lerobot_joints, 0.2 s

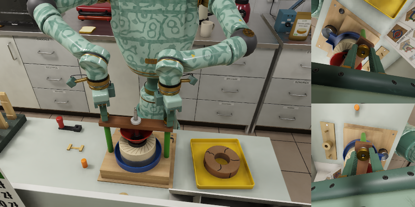R joints 95 22 -111 83 119 -84 153, 501 -118 250, 0 0 -100, -93 -36 0, 28. L joints 73 22 -77 81 109 -113 -154, 501 104 249, 0 0 -100, 93 37 0, 28. Torso joints 465. Base. Camera 1104 135 790, -78 -10 -62, -12 99 0
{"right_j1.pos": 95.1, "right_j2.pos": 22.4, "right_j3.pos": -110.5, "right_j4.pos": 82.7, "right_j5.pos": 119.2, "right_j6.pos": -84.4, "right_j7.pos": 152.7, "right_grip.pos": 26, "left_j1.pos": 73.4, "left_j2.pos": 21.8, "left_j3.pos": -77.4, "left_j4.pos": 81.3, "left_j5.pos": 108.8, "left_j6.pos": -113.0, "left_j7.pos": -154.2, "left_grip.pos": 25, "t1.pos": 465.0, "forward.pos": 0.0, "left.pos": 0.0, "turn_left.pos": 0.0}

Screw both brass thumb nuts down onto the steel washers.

{"right_j1.pos": 95.2, "right_j2.pos": 22.3, "right_j3.pos": -110.5, "right_j4.pos": 83.1, "right_j5.pos": 119.1, "right_j6.pos": -84.4, "right_j7.pos": 152.6, "right_grip.pos": 37, "left_j1.pos": 73.2, "left_j2.pos": 21.9, "left_j3.pos": -77.1, "left_j4.pos": 81.3, "left_j5.pos": 108.7, "left_j6.pos": -112.6, "left_j7.pos": -154.7, "left_grip.pos": 37, "t1.pos": 465.0, "forward.pos": 0.1, "left.pos": 0.0, "turn_left.pos": 0.0}
